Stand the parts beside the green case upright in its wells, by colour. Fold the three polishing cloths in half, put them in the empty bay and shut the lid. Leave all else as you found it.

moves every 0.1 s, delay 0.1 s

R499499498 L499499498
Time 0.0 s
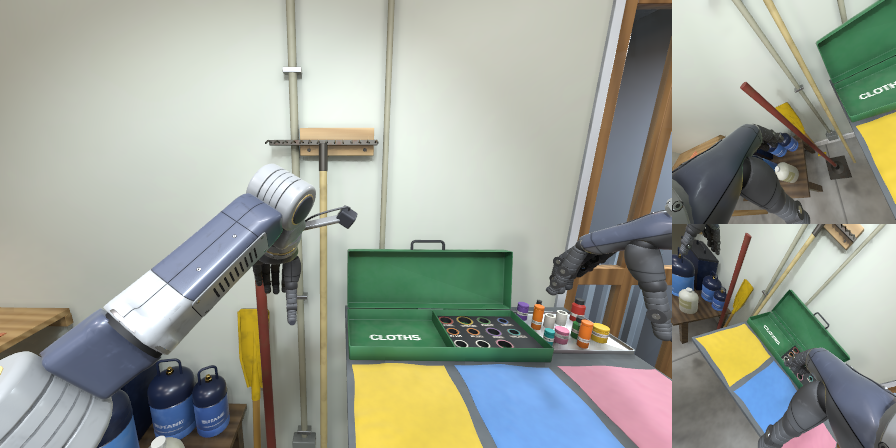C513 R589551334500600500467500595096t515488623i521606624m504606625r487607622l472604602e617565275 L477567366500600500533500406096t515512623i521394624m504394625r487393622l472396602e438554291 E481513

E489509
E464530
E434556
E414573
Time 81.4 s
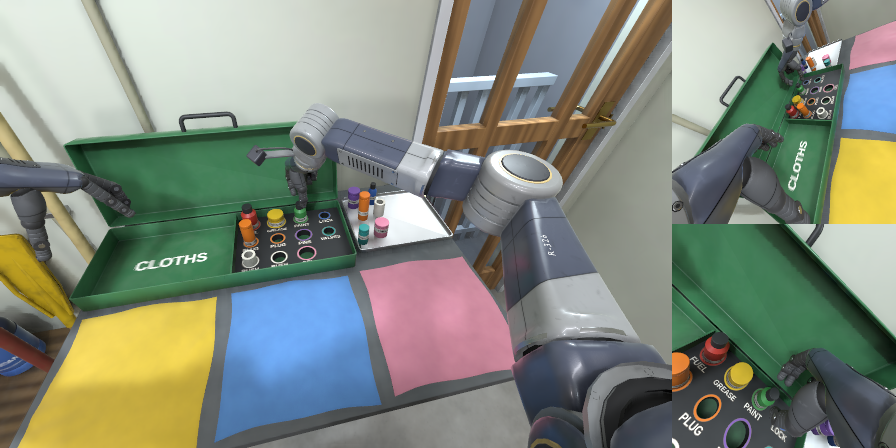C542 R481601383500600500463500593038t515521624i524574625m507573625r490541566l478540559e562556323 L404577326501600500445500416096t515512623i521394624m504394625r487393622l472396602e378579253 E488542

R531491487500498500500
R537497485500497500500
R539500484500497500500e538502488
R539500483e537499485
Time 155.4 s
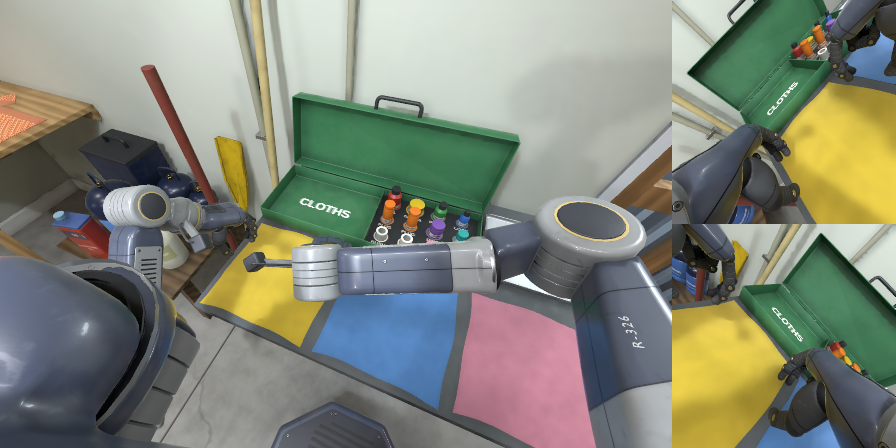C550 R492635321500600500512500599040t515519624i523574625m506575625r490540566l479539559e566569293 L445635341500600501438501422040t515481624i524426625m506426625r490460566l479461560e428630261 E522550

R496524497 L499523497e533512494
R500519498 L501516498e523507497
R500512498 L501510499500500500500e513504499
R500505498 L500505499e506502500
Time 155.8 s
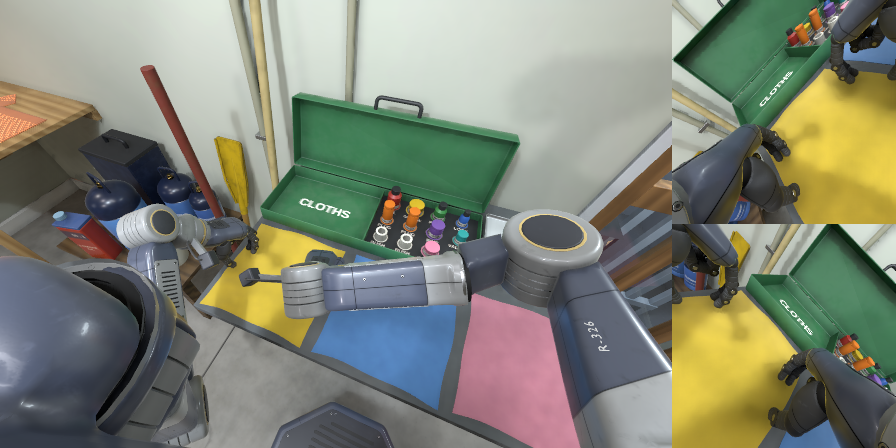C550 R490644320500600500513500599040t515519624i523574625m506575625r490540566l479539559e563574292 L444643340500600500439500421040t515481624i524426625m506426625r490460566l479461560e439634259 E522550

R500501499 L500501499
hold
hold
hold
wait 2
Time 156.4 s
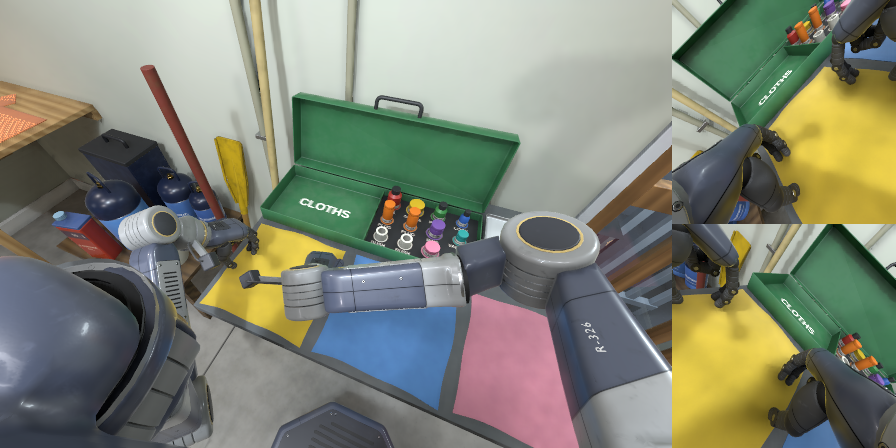C550 R490644320500600500513500599040t515519624i523574625m506575625r490540566l479539559e563574292 L444644340500600500439500421040t515481624i524426625m506426625r490460566l479461560e439634259 E522550

L501498498
hold
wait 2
R501501499 L500500498
R501502499 L500502498
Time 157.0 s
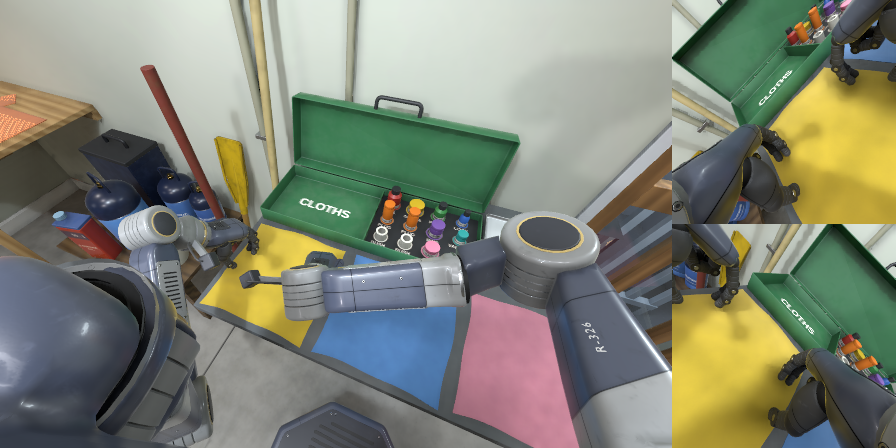C550 R490644320500600500513500599040t515519624i523574625m506575625r490540566l479539559e563574292 L444644340500600500439500421040t515481624i524426625m506426625r490460566l479461560e439634259 E522550

R501502499 L501502499
R500502499 L501502499
R500502498 L501503499
R501501498 L500503499
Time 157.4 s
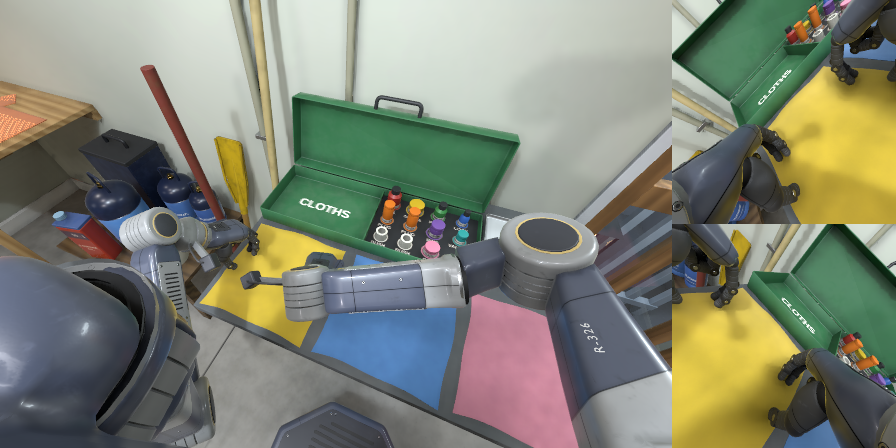C550 R490645321500600500513500599040t515519624i523574625m506575625r490540566l479539559e563575292 L444645340500600500439500421040t515481624i524426625m506426625r490460566l479461560e441635259 E522550

R501501499 L500502498
L500503498
R500501499 Lm501500500
R500502499
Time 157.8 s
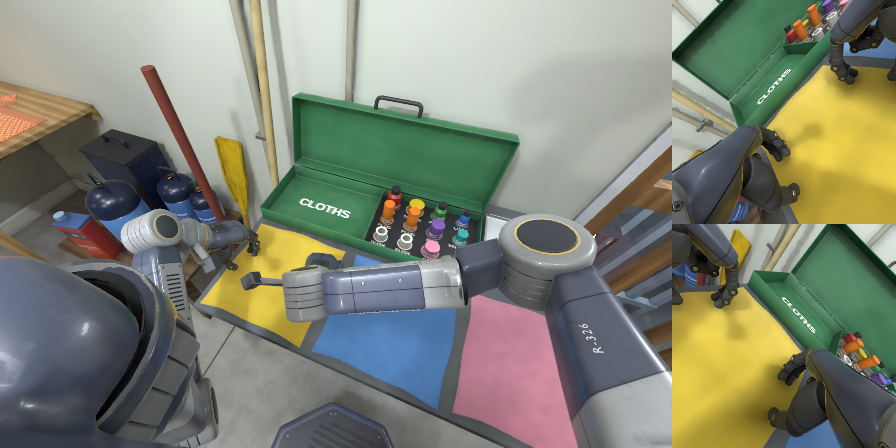C550 R490646321500600500513500599040t515519624i523574625m506575625r490540566l479539559e563575293 L444646340500600501439501421040t515480624i524425625m506425625r490460566l479461560e441635259 E522550

hold
R501502499 Lt500501500
Lm500501500
hold
L500502499
hold
Rt500502501m501499501 Lt500499500i500502500m500502500
Rt500505500i500497500m500496500 Lt500496500i500505500m500505500
hold
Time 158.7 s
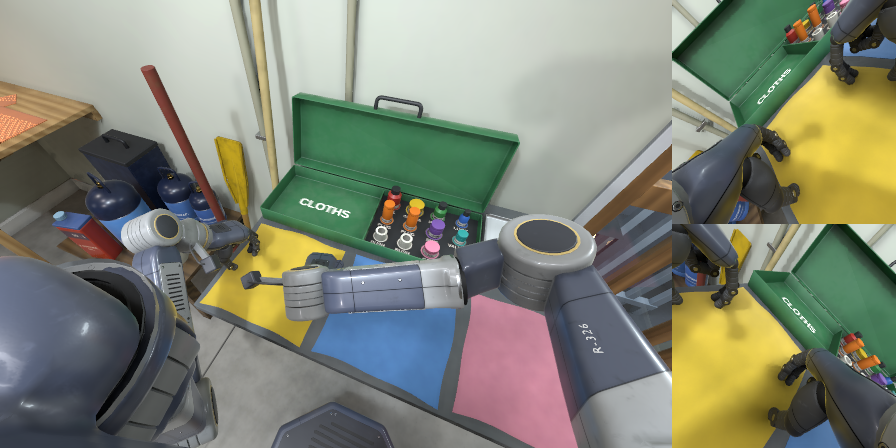C550 R490645321500600500513500599039t515519625i523574625m506574625r490540566l479539559e563575293 L444645341500600501439501421039t515480624i524426626m507427625r490460566l479461560e441635259 E522550

Rt500506500i500496501m500495500 L500503499t500495500i500506500m500505500
R501502499i500497500m500495500 Lt500495500i500501500m500505500
Rt500506500i500496500 Lm500505500
R501502500t500501499i500495500m500495500 Lt500494500m500505500
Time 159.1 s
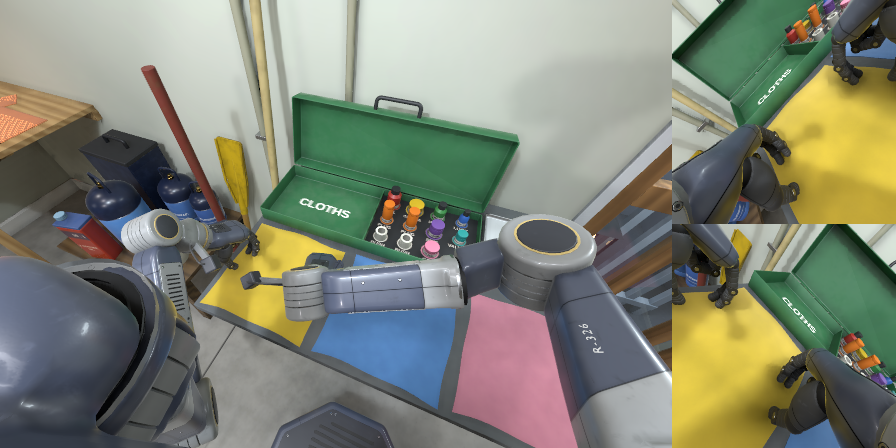C550 R490645321500600500513500599032t515521625i523569625m506568625r490540566l479539559e563575293 L444645341500600501439501421034t515479625i524426626m507434625r490460566l479461560e441635259 E522550

Rm500495500 L501502499t500494500m500505500
Ri500495500m500495500 Lt500499500m500505500
Ri500495500m500495500 L501503499m500505500
Rt500501500i500495500m500495500 Lm500505500
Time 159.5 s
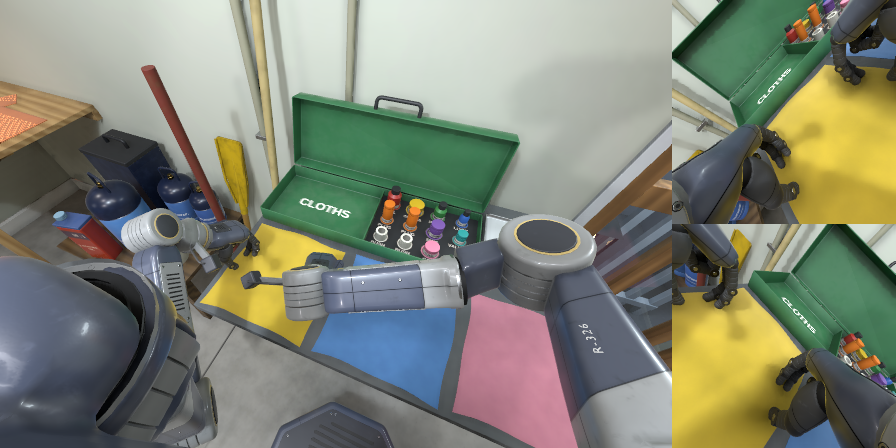C550 R490645321500600500513500599028t515520624i523564626m506563625r490540566l479539559e563575293 L444645340500600501439500421031t515479625i524426626m507440626r490460566l479461560e441635259 E522550

Ri500494500m500495500 Lm500506500
Ri500493499m500495500 L500502499m500506500
R500503497i500498499m500495500 Lt500495499i500502499m500502499
Rm500495500 Lt501481496i499509498m499508496r500500498l500500498
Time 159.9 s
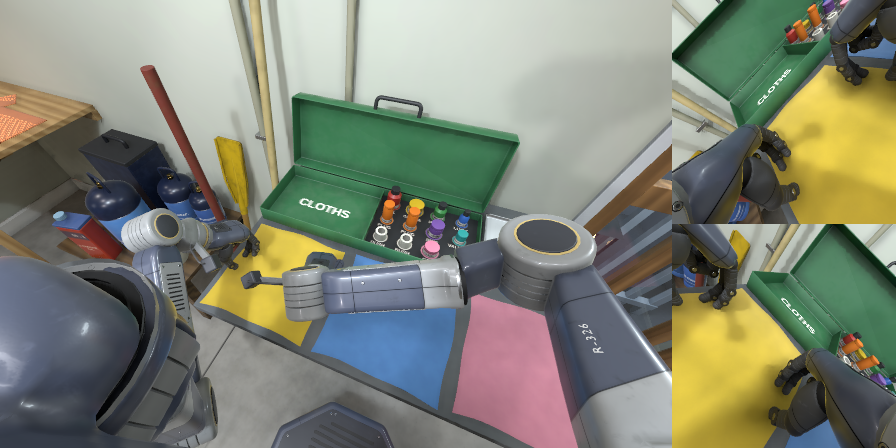C550 R490645321500600501513499599025t515520624i524562626m506557626r490540566l479539559e563575292 L444645341500600501439501421028t515479625i524428626m507443626r490460566l479461560e441635259 E522550

R500503496m500494499 Lt503468490i499515496m498514492r500500497
Rt501511499i499495499m500495498 Lt504462485i498517495m498516491r500500497l501500497
Rt502525494i498489496m499489494r500500498l500500498 L501501499t503475488i499513496m499511494r500500497l501499497
Rt504537487i497483494m499485491r500500497 Lt501487494i499508498m499508497r500500497
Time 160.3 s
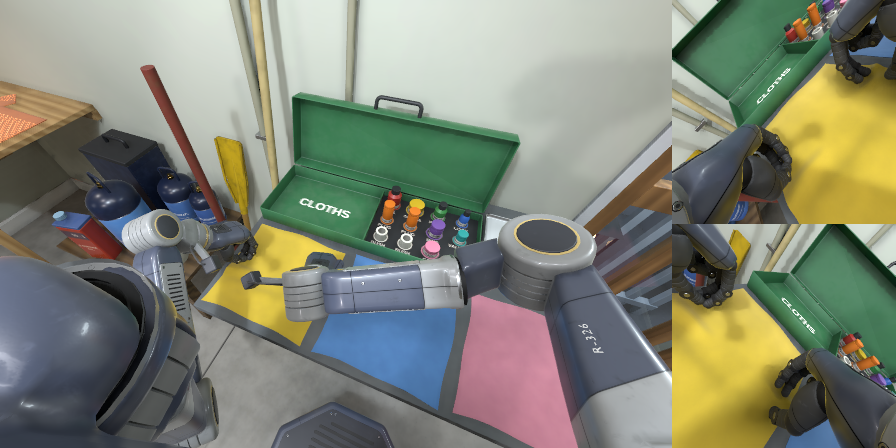C550 R490646320500600500512500599013t514526624i523556624m506551624r490540565l479540559e563575292 L444646340500600500439500421000t519450616i522441622m506457618r490460563l479461556e442635259 E522550

R501499499t504535486i498485494m499486492l501500497 Lt496516508i501495503m500495507r500500503l500500503
R500497499t503522490i498489496r500500497 Lt496514508i501496503m500496507l500501504
Rt503522490i498487495m501493497r500500497l501501498 Lt497510506i501497503r500500504
Rt502523489i497486494m500491496l500500498 Lt498502503i501499502
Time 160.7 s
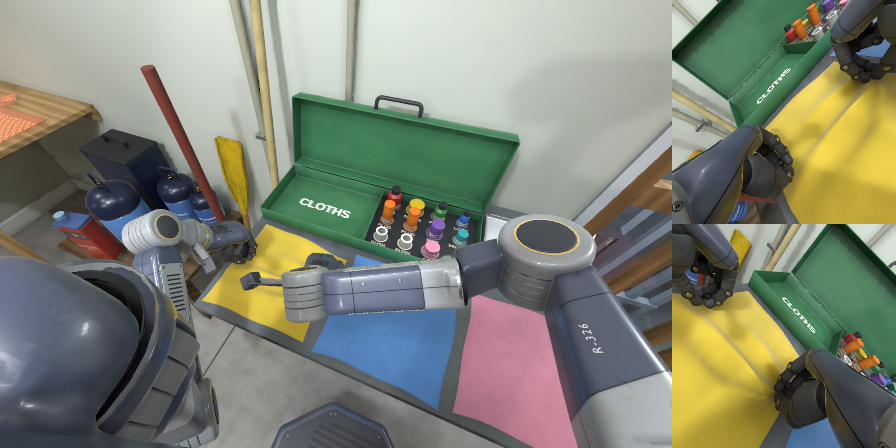C550 R490645320500600500513500599000t516540621i522552623m505543620r490540561l479540556e563575292 L444646340500600501439501421000t517458623i523441624m506456624r490460566l479461559e441635259 E522550

Rt503524489i497484494m499490496r500500497l500500498 Lt498500501i501501501
Rt503525488m499490495l500500498 Lt497499501i501502501
Rt503526488i497482493m499490495r500501497l500501498 Lt497498501i500503501
Ri492484494l500501498 Lt497498501i500504501
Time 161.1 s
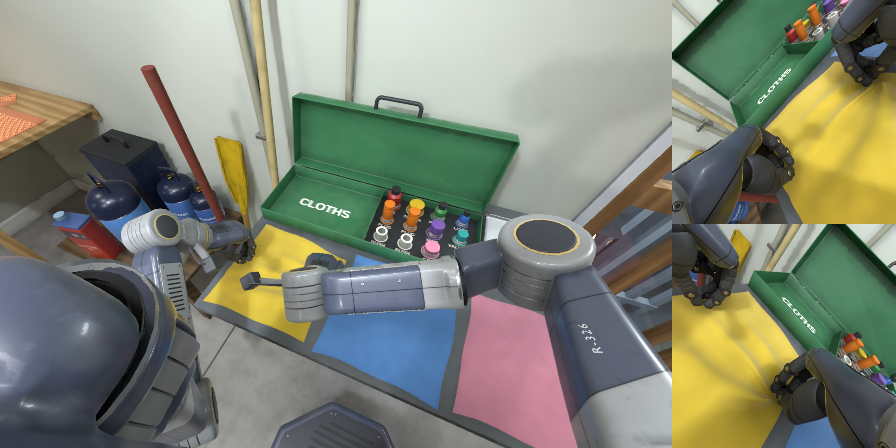C550 R490645321500600500513500599000t516550618i526548624m505537618r490540558l478540553e563575292 L444646340500600501439501421000t517456624i524444625m506455625r490460566l479461560e441635259 E522550

Lt498497500i500505500
Rt504517491i495482492r500501499l500501499 Li500507499
Ri495482491l500501499 Li500508498
Rt505518490r500501499 Lt498493497i498507497m500503498
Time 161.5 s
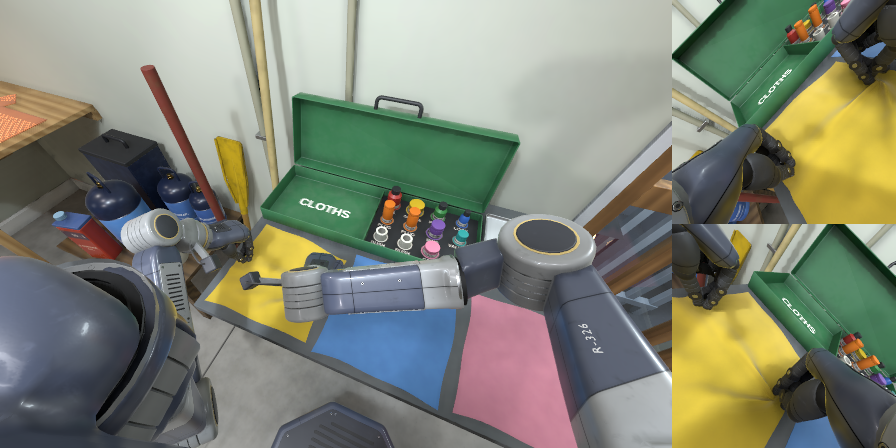C550 R490645321500600500513500599000t514550619i523548625m505535618r490541557l478542551e563575292 L444645341500600501439501421000t517455625i525446627m506454625r490460566l479461560e441635259 E522550

Ri494482491r500501499 Lt500479490i496513494m499509494r500500497l500500498
Rt504519490r500502499 Lt502467482i494518491m498514490
Lt503467481i495520491m498514490r500500497l501500497
Lr500500497l501499497
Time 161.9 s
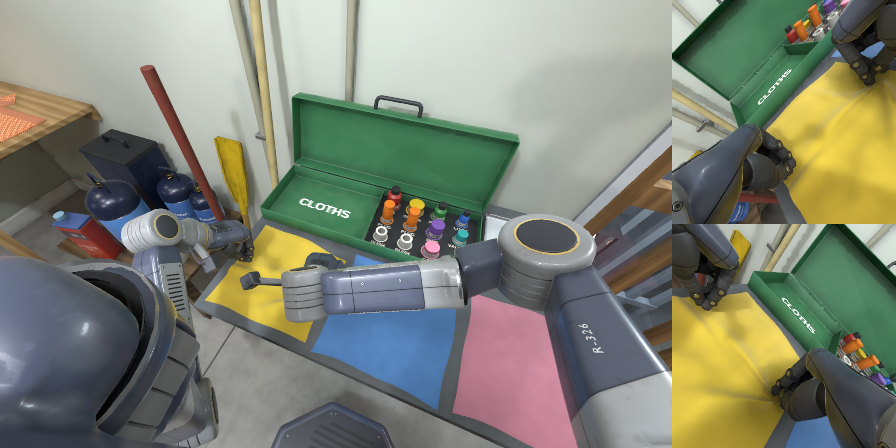C550 R490645320500600500513500599000t515551619i524547625m505536619r490543556l478542551e563575292 L444646340500600501439501421000t516446621i525450625m505461621r490460563l479461557e441635259 E522550

Lt504476485i494516493m499509495r500500497
Lt505476485i496517492m499508495r500500497l500500498
Lr500500497l500500498
Li497517491l500500498
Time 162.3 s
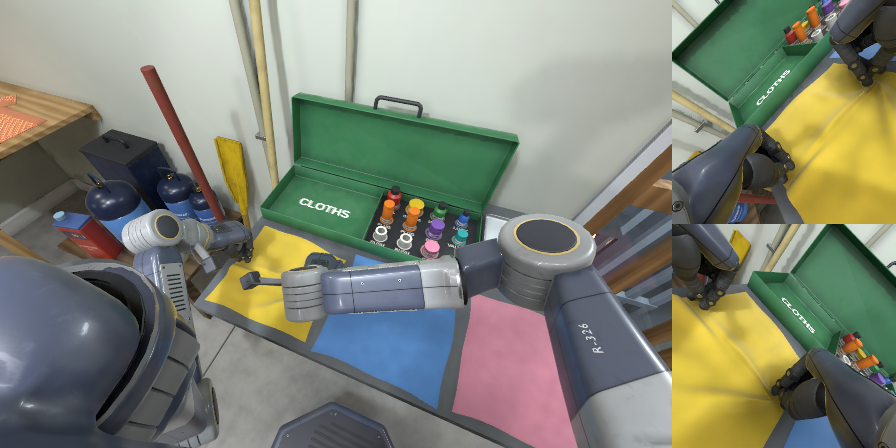C550 R490645321500600500513500599000t515551619i524547625m505536619r490543556l478542551e563575293 L444646340500600501439501421000t514446621i522450625m505462620r490460560l479460554e441635259 E522550

Lr500499498l500499498
Lr500499498l500499498
Li496516492
Lr499499499l500499499
Ll500499499
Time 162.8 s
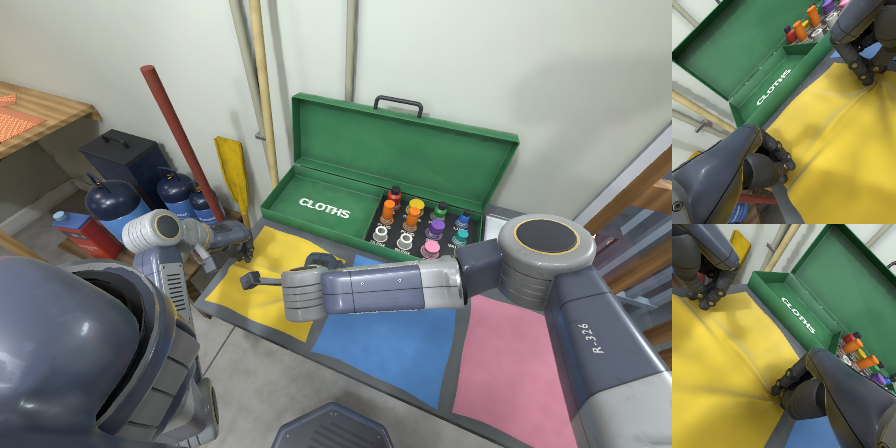C550 R490645321500600500513500599000t515551619i524547625m505536619r490543556l478542551e563575292 L444646340500600501439501421000t515445621i524450625m505461620r490459557l478459552e441635259 E522550

Lr499499499
Lr500498499
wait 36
L500496497499501500500
L501491496499503500500
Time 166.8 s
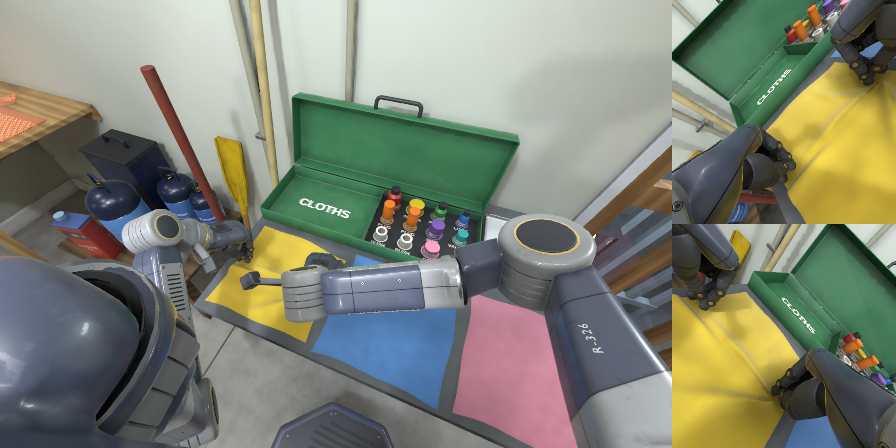C550 R490645320500600500513500599000t515551619i524547625m505536619r490543556l478542551e563575292 L444646340500600500439501421000t515445621i524451625m505461620r490457556l478458551e440635259 E522550

L503488496500503500500e495499506
L503489496500503501500e497499507
L502493497
Lt501505502i499501500m501491504
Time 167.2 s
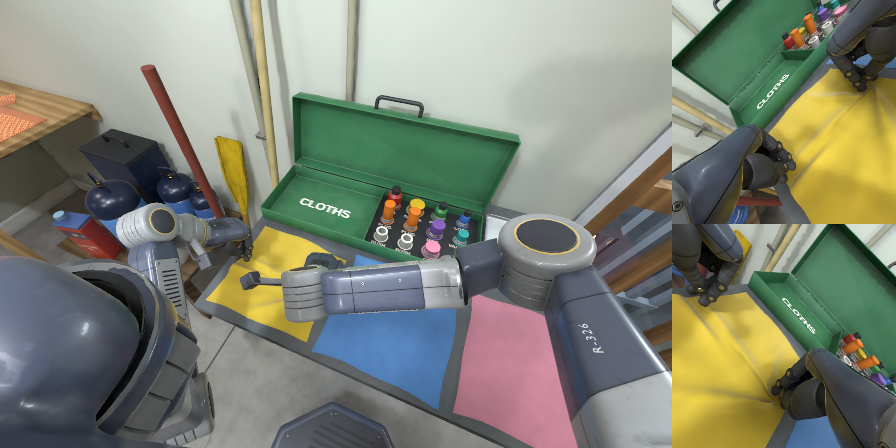C550 R490645320500600500513500599000t515551619i524547625m505536619r490543556l478542551e563575292 L445641339500600500435500424000t515445621i524451625m505461620r490457556l478458551e439634261 E522550

Lt501507503i500500501m500490504
Lt500508502m500490503r500501502l501501502
Lt500509502i500501500m500490504r500501504l501501503
L501499499t499510503i501498501m499493503r500501502l500501502
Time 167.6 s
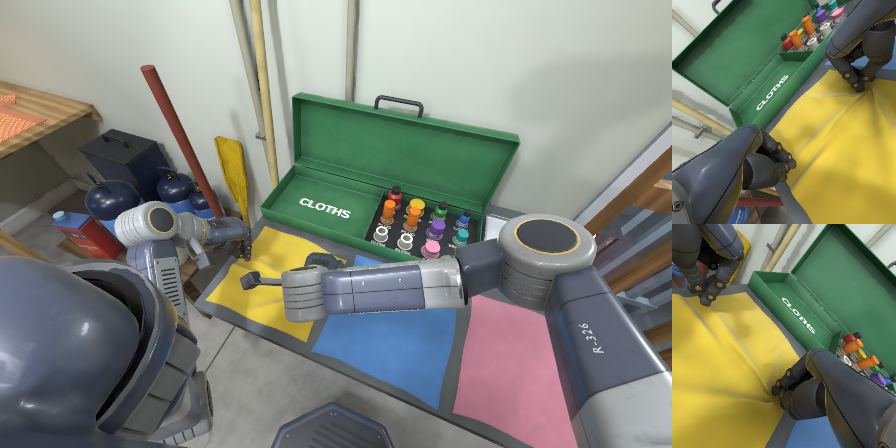C550 R490645320500600500513500599000t515551619i524547625m505536619r490543556l478542551e563575292 L445641339500600500435500424000t515447621i525448626m505459620r490458557l478459552e439634261 E522550

Lt499516504i503492502m498495501r500500502l500500502
Lt499528506i502478503m498502489r500500502
Lt498547505i498459501m499504472r500501504l500500502
Lt496548501i493459498m499500462r500501505l500500503
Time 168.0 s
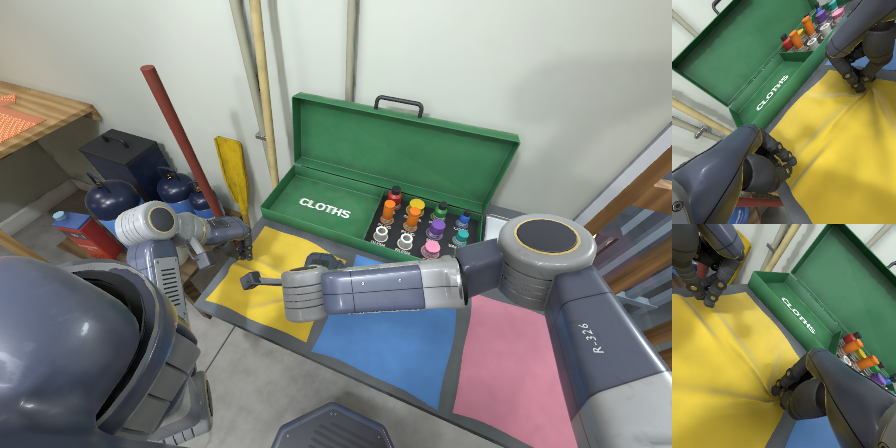C550 R490645320500600500513500599000t515551619i524547625m505536619r490543556l478542551e563575292 L445641339500600500435500424003t516465626i527435629m505460612r490458560l478459554e439634261 E522550

Lt500535497i492469496m500495471r500501505l501502503
Lt501523495i495481495m501494485r500501503l501502503
Li495491497l501501503
Lm501499497l500500502
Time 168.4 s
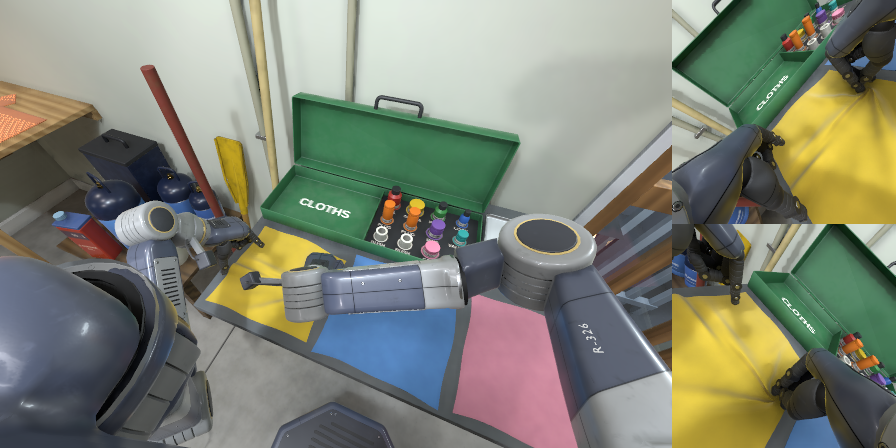C550 R490645320500600500513500599000t515551619i524547625m505536619r490543556l478542551e563575292 L445641339500600500435500424067t514510624i519399626m504457576r490460566l479461558e439634261 E522550

Lt500502500m501500499
Lt501492502i499503501m501500499
Lt501482502i499511501m502500500
Lt501487501i499512501m501500500
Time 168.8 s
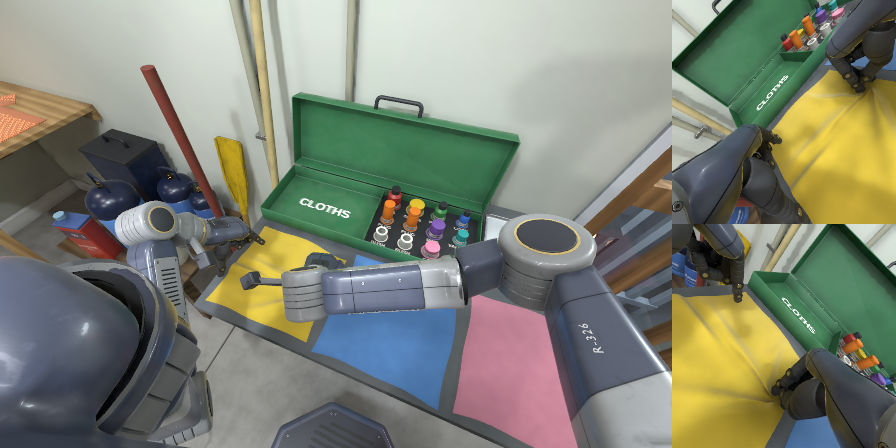C550 R490645320500600500513500599000t515551619i524547625m505536619r490543556l478542551e563575292 L445641339500600500435500424072t514512623i516396624m505456574r490460566l479461560e439634261 E522550

Lt500490501i499512500
Lt500497499i500511500
Lt500497498i500512500
Lt500493499i500511500
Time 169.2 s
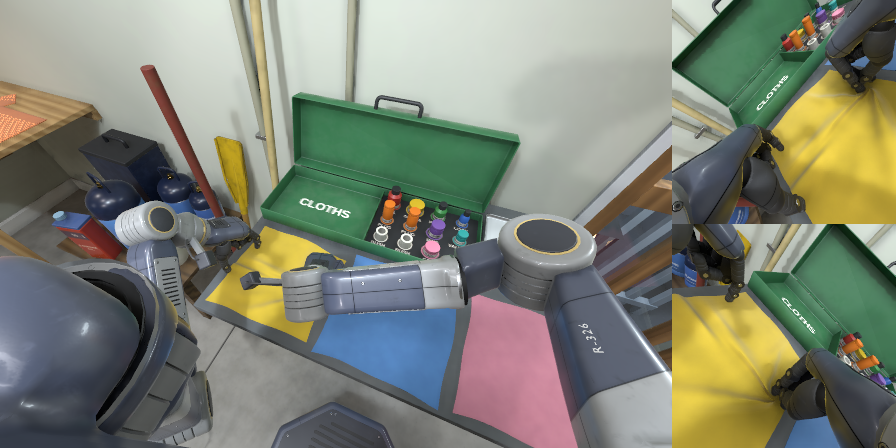C550 R490645320500600500513500599000t515551619i524547625m505536619r490543556l478542551e563575292 L445641339500600500435500424046t515496625i515414626m506456574r490460566l479461560e439634261 E522550

Lt500490500i500506500
Lt500489500i500505500
Lt500499500
Lt500490499i501514498m500500498r500499499l500500498
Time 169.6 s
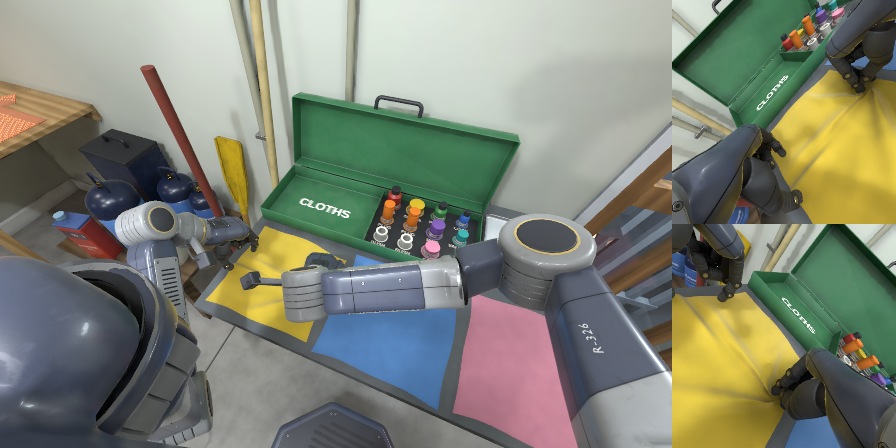C550 R490645320500600500513500599000t515551619i524547625m505536619r490543556l478542551e563575292 L445641339500600500435500424031t515485625i515423626m506456574r490460566l479461560e439634261 E522550

Lt500497500i500502500m500501500r500499500l501500500
Lt500496500m500500501
Lm500500501r500500501l500500501
Lt500499500
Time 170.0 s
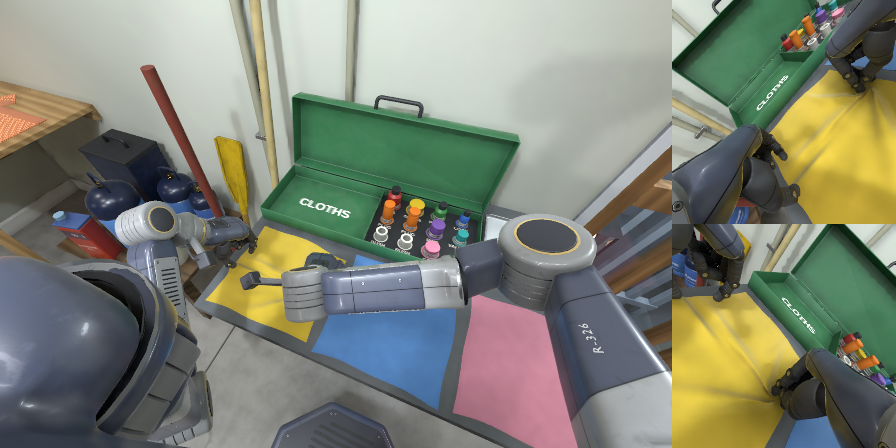C550 R490645320500600500513500599000t515551619i524547625m505536619r490543556l478542551e563575292 L445641339500600500435500424025t515482624i516427625m506457574r490459566l479461560e439634261 E522550

L501500499
hold
L501501498500501500500
L501502498
hold
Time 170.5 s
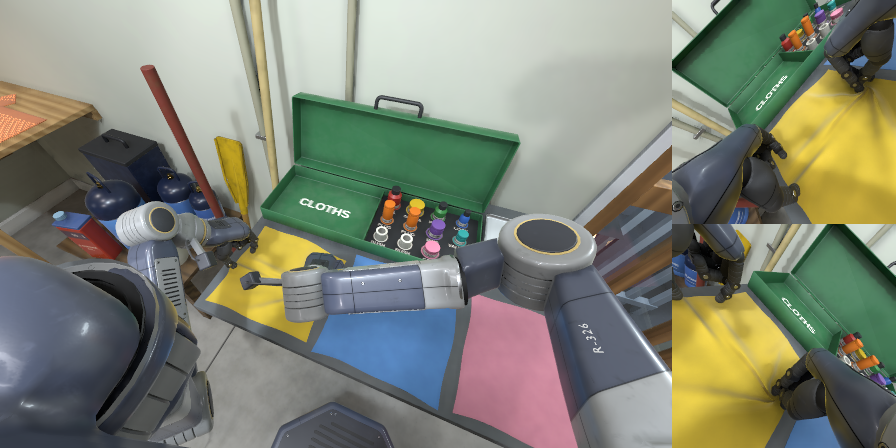C550 R490645320500600500513500599000t515551619i524547625m505536619r490543556l478542551e563575292 L445642339500600500434500425025t515481624i515426626m506457574r490459566l479461560e439634261 E522550

L501501498
L501501498500501500500e506501501
L501501498e507501502
L501502498e504501501
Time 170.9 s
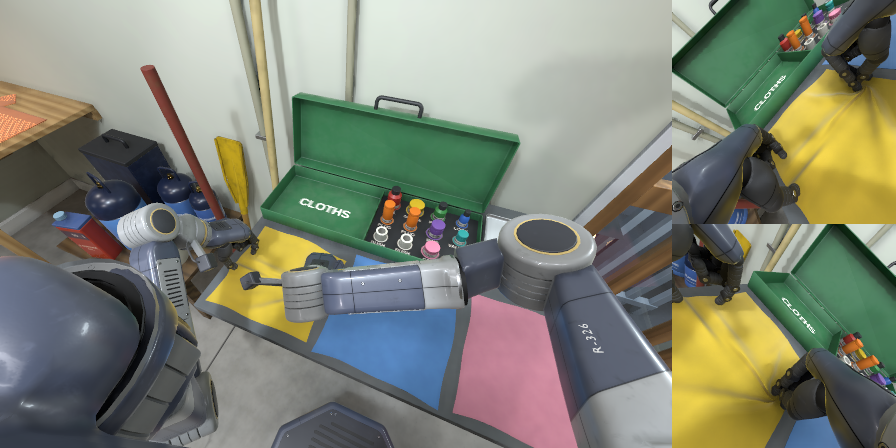C550 R490645320500600500513500599000t515551619i524547625m505536619r490543556l478542551e563575292 L446643338500600500434500425025t515481624i515426626m506457574r490459566l479461560e441635261 E522550

L501502498
L502501498500501500500
hold
L501501498
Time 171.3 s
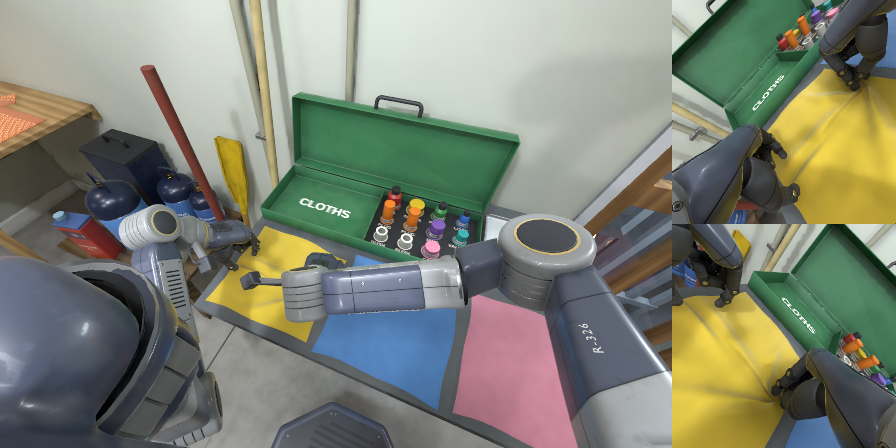C550 R490645320500600500513500599000t515551619i524547625m505536619r490543556l478542551e563575292 L446643338500600499433499426025t515481624i515426626m506457574r490459566l479461560e442635261 E522550

L501502498
L501501499500501500500
L501500499
L501500498
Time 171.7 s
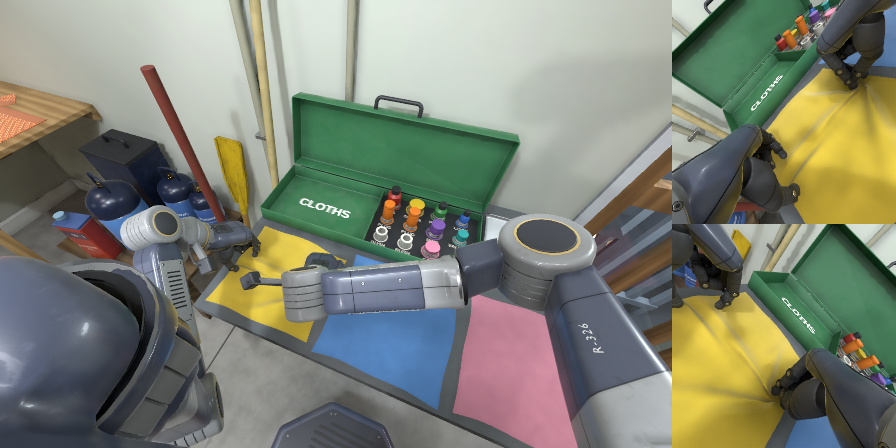C550 R490645320500600500513500599000t515551619i524547625m505536619r490543556l478542551e563575292 L446644338500600499432499426025t515481624i515426626m506457574r490460566l479461560e443635261 E522550

hold
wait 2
L501500499
L500501499
L500501499
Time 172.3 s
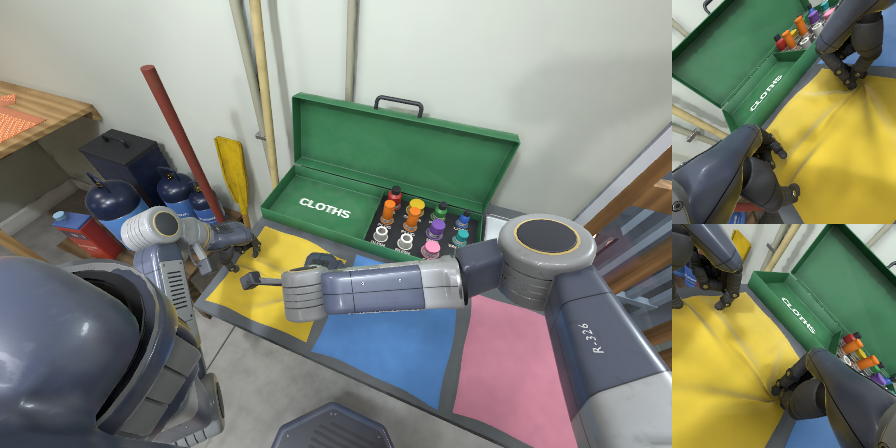C550 R490645320500600500513500599000t515551619i524547625m505536619r490543556l478542551e563575292 L446645338500600499432499426025t515481624i515426626m506457574r490459566l479461560e443635260 E522550

hold
L501501499
hold
hold
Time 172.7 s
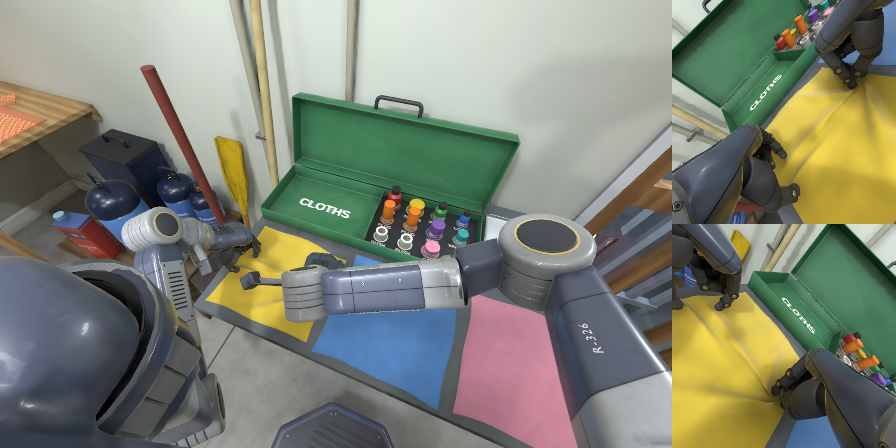C550 R490645320500600500513500599000t515551619i524547625m505536619r490543556l478542551e563575292 L446645338500600499432499426025t515481624i515426626m506457574r490459566l479461560e444635260 E522550

L500501499
hold
Li499499500
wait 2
Lt500495500i500505500
L500501499
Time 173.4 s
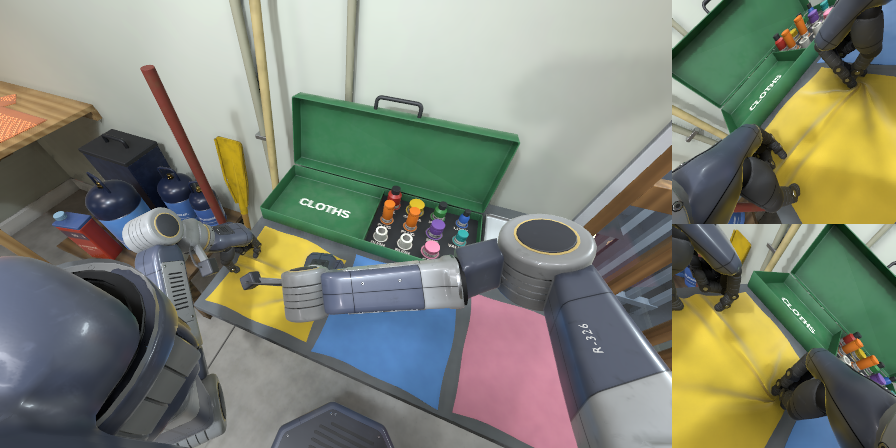C550 R490645321500600500513500599000t515551619i524547625m505536619r490543556l478542551e563575292 L446645338500600500432500426024t515480624i515426625m506457574r490459566l479461560e444635260 E522550

Lt500495500i500505500
Lt500495500i500506500
L500502498t500495500i500507500
Lt500495500i500507500
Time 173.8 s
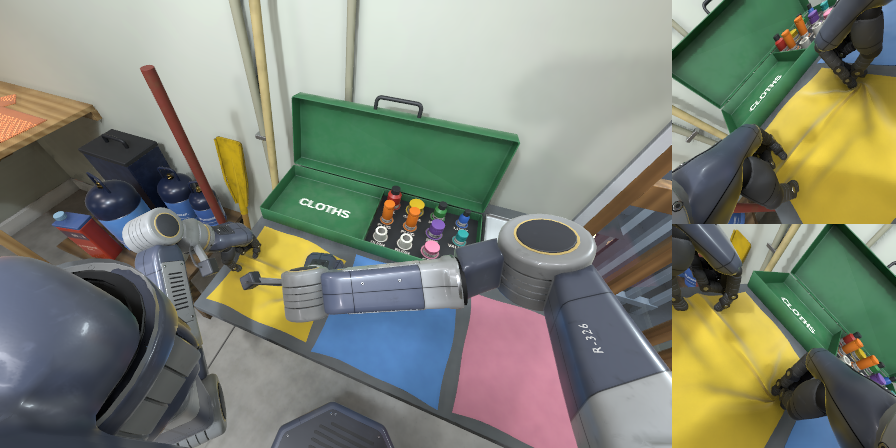C550 R490645321500600500513500599000t515551619i524547625m505536619r490543556l478542551e563575292 L446645338500600500432500426018t515476625i515428626m506457574r490460566l479461560e444635260 E522550

Lt499495500i500503499
L499502499t500495500
Lt500495500
L499501499t499494500
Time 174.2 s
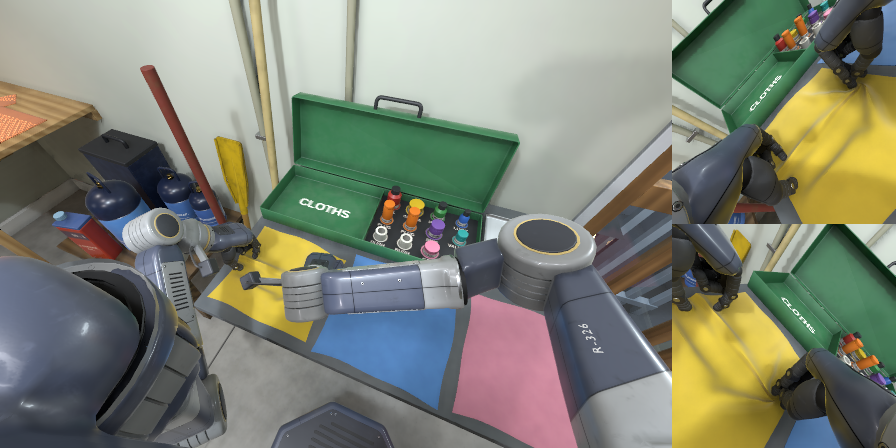C550 R490645321500600500513500599000t515551619i524547625m505536619r490543556l478542551e563575293 L446645338500600500432500426013t516471625i515430625m506457574r490459566l479461560e444635260 E522550

L500501499500500500500t499494499
Lt499493499
L501502500t499495499i500502500
Lt500491498i501507499m500500499r500500498l500500499
Lt500487496i501511498m500500497r500500497l501500497
Lt500486496i501510498m500500497
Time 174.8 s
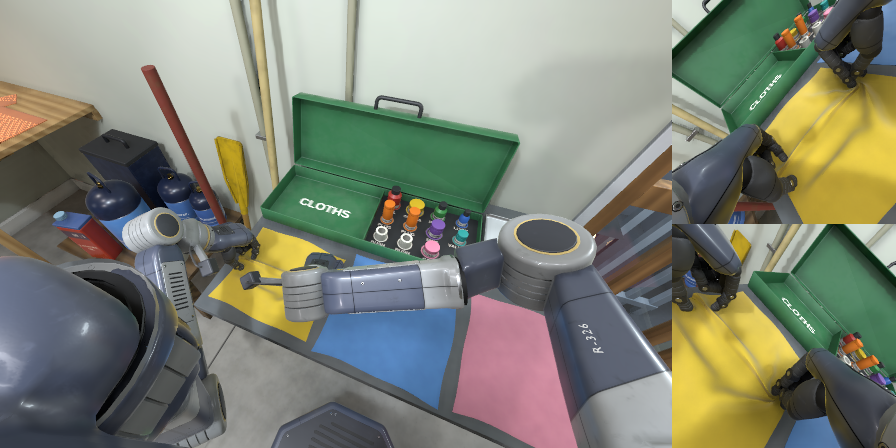C550 R490645321500600500513500599000t515551619i524547625m505536619r490543556l478542551e563575293 L446645338500600499433499426007t516468625i515434625m506457573r490459565l478461559e444635260 E522550

Lm500500497r500500497l501499497
Lm500500497r500500497l501500497
L500501498t500497499i501503499m500500497l500500498
Li500504499m500500497r500500497l500500498
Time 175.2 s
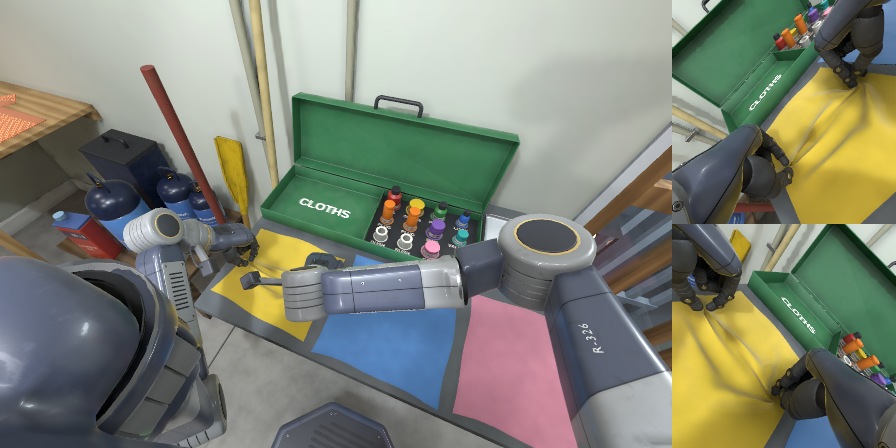C550 R490645321500600500513500599000t515551619i524547625m505536619r490543556l478542551e563575292 L446646338500600500432500426000t516458622i516440624m506457569r490460561l479461555e444635260 E522550

Lt500496499m500500497l500500498
L500501498m500500497r500500497l500499498
L500502498m500500497l500499498
Lr499499498
